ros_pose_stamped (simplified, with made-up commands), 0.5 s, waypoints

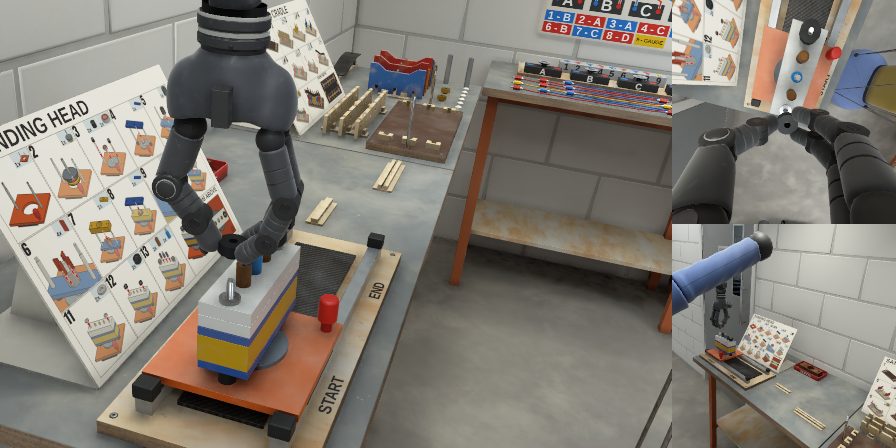R 669 100 227, -1 0 -100, -99 -12 1, 15, tips 0 -18 176, 15 19 178, -15 19 177. Base. Camera 494 626 521, 13 -89 -44, -98 -19 10
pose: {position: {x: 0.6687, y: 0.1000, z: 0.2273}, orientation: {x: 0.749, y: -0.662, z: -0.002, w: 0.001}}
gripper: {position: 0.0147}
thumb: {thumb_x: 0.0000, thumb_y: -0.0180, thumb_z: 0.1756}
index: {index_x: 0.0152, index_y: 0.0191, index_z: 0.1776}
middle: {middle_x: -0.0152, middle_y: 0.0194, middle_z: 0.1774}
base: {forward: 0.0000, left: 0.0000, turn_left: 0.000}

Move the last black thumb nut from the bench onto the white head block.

pose: {position: {x: 0.6685, y: 0.1009, z: 0.2107}, orientation: {x: 0.749, y: -0.662, z: -0.003, w: -0.002}}
gripper: {position: 0.0002}
thumb: {thumb_x: 0.0000, thumb_y: -0.0010, thumb_z: 0.1686}
index: {index_x: 0.0152, index_y: 0.0051, index_z: 0.1720}
middle: {middle_x: -0.0152, middle_y: 0.0063, middle_z: 0.1726}
